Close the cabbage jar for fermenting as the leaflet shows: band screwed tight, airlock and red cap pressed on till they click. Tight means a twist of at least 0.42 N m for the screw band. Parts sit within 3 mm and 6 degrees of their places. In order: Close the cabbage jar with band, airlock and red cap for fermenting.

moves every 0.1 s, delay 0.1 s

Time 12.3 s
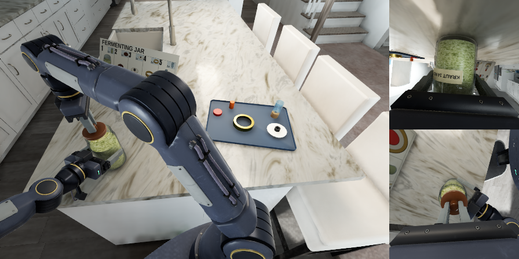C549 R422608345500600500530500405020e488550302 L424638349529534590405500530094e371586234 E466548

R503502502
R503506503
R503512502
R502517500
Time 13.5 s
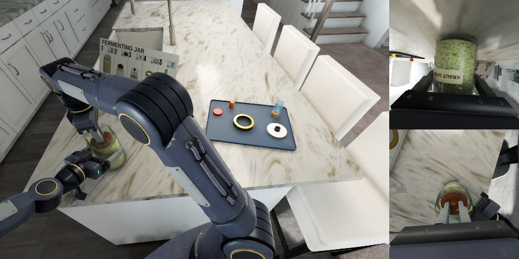C548 R423621346500600500530500405020e487550302 L424638349529534590405500530094e371586234 E466548

hold
hold
R502500499
hold
hold
hold
R502500500500500500512
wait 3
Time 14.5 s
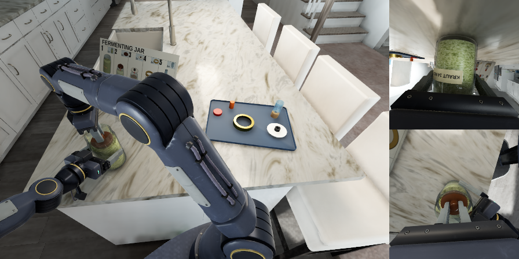C548 R423621346500600500531500405020e487550302 L424638349529534590405500530094e372586235 E466548

hold
hold
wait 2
R505483500
R511469501500500500516
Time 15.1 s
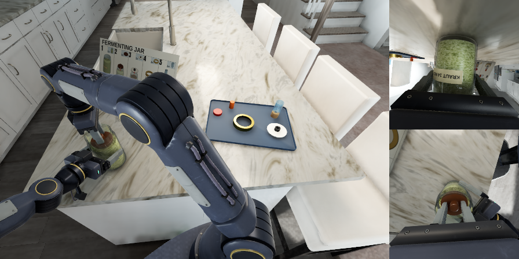C548 R424621346500600500530500405032e488550302 L424638349529534590405500530094e372585234 E466548

R529472505
R547487510
R558496513
R558500512500499500500
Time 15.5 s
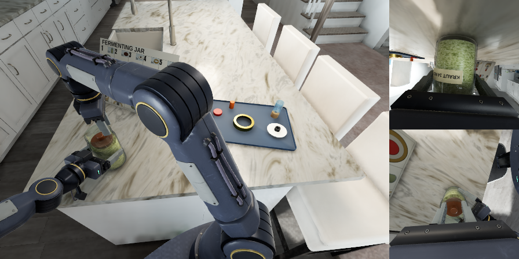C548 R437612350500600500530500405048e502543302 L424638349529534590405500530094e371586234 E466548

R557502511
R559503512500499500500e538489498
R558504512e535491497
R559505512
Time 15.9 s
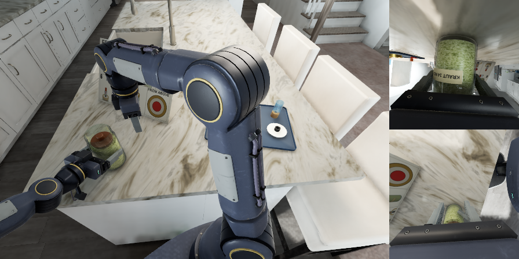C548 R461613355500600500532500405048e519538301 L424638349529534590405500530094e371586234 E466548

R557505511
R558506512
R557506512
R557507512500499500500
